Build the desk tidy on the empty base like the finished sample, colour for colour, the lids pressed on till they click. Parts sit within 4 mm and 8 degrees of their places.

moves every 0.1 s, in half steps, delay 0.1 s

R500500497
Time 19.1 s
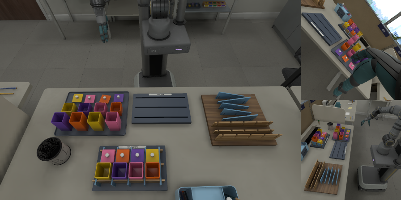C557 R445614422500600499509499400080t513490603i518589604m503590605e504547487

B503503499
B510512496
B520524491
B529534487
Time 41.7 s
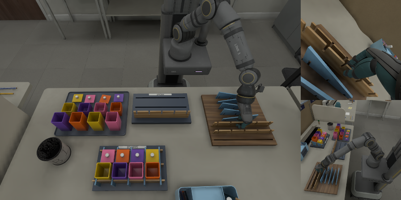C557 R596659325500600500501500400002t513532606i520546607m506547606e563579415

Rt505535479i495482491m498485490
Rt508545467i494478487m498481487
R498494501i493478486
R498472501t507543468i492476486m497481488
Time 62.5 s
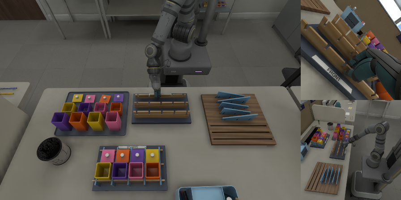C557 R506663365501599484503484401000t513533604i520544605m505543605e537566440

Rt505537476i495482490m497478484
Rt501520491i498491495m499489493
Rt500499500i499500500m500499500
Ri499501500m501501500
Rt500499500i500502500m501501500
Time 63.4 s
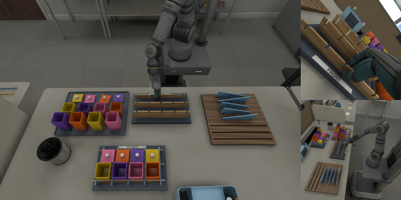C557 R506664365501599484503484401008t513528604i520549605m505549605e537566440

Rt500497500m500505500
hold
R500484500
R500458500
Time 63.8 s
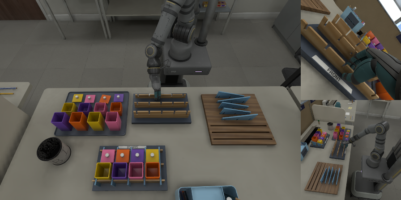C557 R506663365501599484503484401016t513525604i520553605m505554605e537566441

R507436496
R522424489503500500500
R546432473
R572448455506502500500
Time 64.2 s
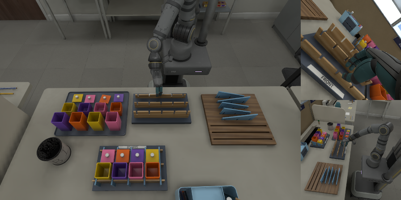C557 R510651363500599485503485401016t513525604i520553605m505554605e542565449

R592468441
R603482433504502499500
R609490433504500499500
R612494436504500499500
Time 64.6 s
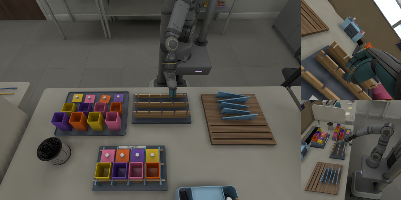C557 R524647354500599488502488401016t513525604i520553605m505554605e544565449

R614496442504502499500
R615496446504502499500
R619496451504502499500
R621496452503502500500
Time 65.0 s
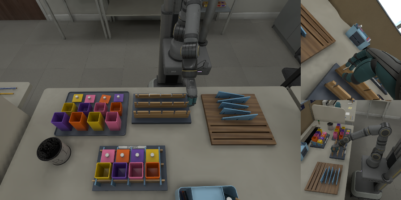C557 R547647343500600491502491400016t513525604i520553605m505554605e544565442

R623496458503502500500
R621496462503502500500
R622496470506502500500
R624496474506502500500
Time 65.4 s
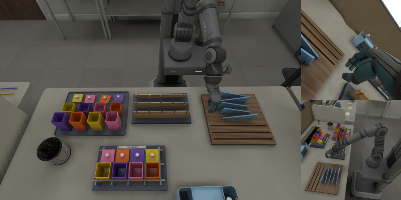C557 R569646336500600494502494400016t513525604i520553605m505554605e546567433

R626496483504502499500e522518449
R625496491504502499500
R621496498504502499500
R618498498504500499500
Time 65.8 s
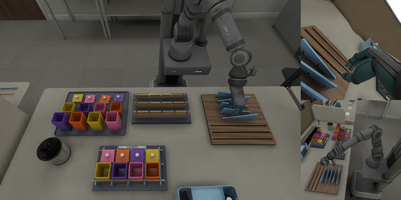C557 R591645334500600498501498400016t513525604i520553605m505554605e551571425

R598504496504500499500
R571510493
R541514496
R521516497
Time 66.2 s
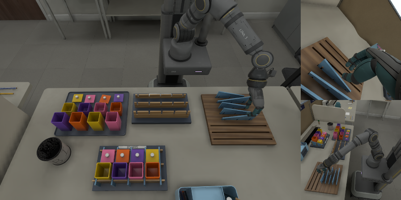C557 R604646333500600500501500400016t513525604i520553605m505554605e556574419

R509512498500500500500
hold
R499502498
hold
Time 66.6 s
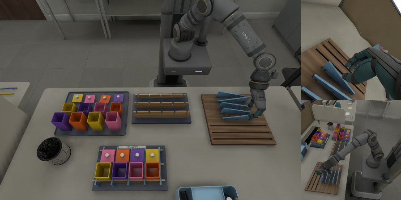C557 R606649333500600500500500400016t513525604i520553605m505554605e557576417

hold
hold
hold
R497498500
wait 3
R497516503
R497534503
R497550503
